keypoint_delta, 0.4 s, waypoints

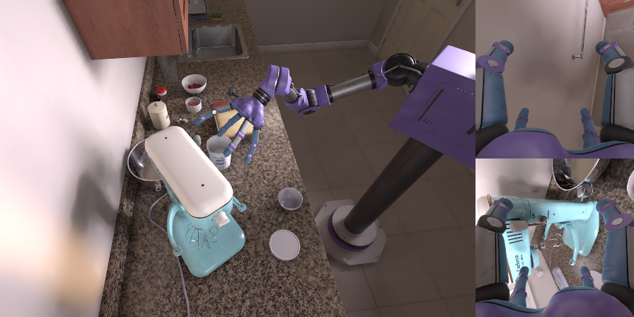R -47 655 580, -65 59 -48, 74 63 -24, 195, tips 0 -111 179, 110 0 179, 0 110 179, -110 0 179. L 1041 394 -2, -20 74 -64, -77 28 57, 195, tips 0 110 179, 110 0 179, 0 -110 179, -110 0 179. Camera 1900, 0 79 61, 100 0 0

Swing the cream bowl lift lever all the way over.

R490503491518516495480484507t500517500i480500500m500482500r518500500
